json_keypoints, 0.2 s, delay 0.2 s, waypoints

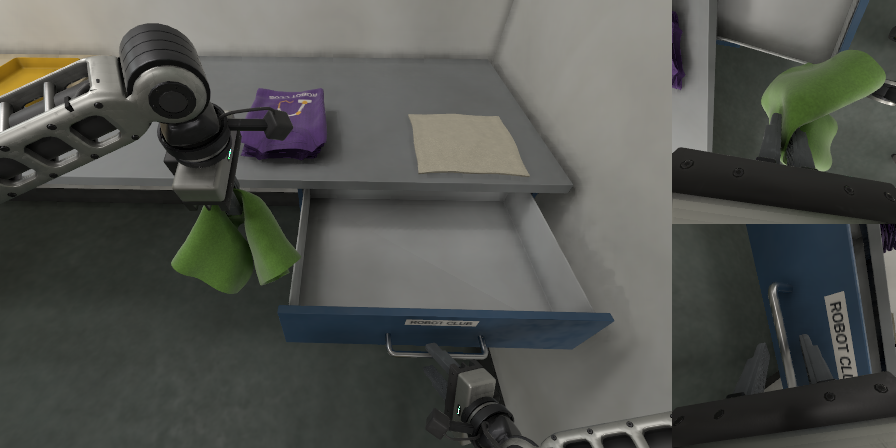R 319 -175 695, 80 30 -52, 55 -1 84, 38. L 445 145 976, 24 0 -97, -97 0 -24, 8. Base. Head 0 49. Camera 119 0 1302, 66 0 -75, 0 -100 0
{"right": {"points": [223.3, -210.7, 757.4, 303.6, -175.1, 670.6, 335.2, -175.5, 719.1]}, "left": {"points": [415.5, 144.9, 1092.3, 430.8, 145.1, 972.5, 458.3, 145.2, 979.3]}, "base": [0.0, 0.0, 0.000], "head": [0.001, 0.851]}

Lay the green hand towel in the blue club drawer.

{"right": {"points": [209.3, -215.0, 828.5, 287.7, -180.5, 737.8, 324.3, -180.7, 794.6]}, "left": {"points": [414.6, 144.9, 1092.6, 434.0, 145.1, 973.8, 454.4, 145.1, 979.0]}, "base": [0.1, 0.0, 0.000], "head": [-0.001, 0.849]}
